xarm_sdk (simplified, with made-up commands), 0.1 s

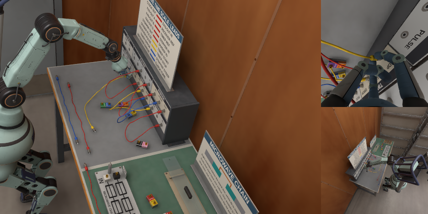R 581 102 108, 48 1 -88, 88 2 48, 17, tips 0 28 101, 11 1 142, -11 2 143. Base. Camera -18 -1400 1418, 36 64 -68, 92 -36 16
arm.set_servo_cartesian([580.8, 102.4, 107.8, 151.5, -0.2, 91.2])
arm.set_gripper_position(102)
arm.move_thumb(0.0, 27.9, 100.9)
arm.move_index(10.8, 1.4, 142.4)
arm.move_middle(-10.8, 1.7, 142.5)
base.move(0.0, 0.0, 0.0)

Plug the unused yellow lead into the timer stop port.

arm.set_servo_cartesian([587.1, 102.9, 103.8, 151.4, -0.1, 91.2])
arm.set_gripper_position(81)
arm.move_thumb(0.0, 27.9, 100.8)
arm.move_index(-7.9, -0.6, 131.0)
arm.move_middle(8.2, -1.3, 131.5)
